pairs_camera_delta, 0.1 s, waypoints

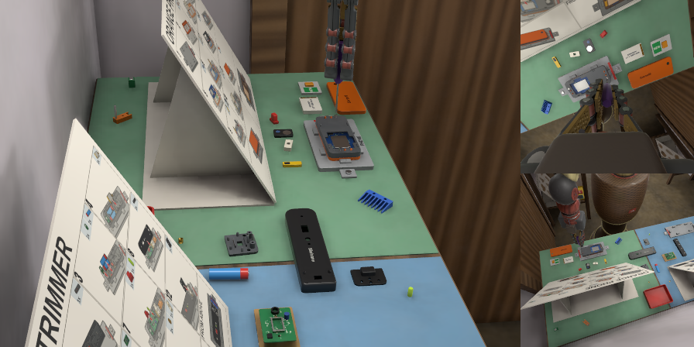R 131 -177 1215, -2 85 53, 26 -51 82, 14. Base. Camera 1418, 2 -85 -53

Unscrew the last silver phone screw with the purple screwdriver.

position x=-1 y=+1 z=+0 rotation rx=-1.0 ry=+38.1 rz=+23.9 grip=-9 | base forward=+0 left=+0 turn_left=+0.0
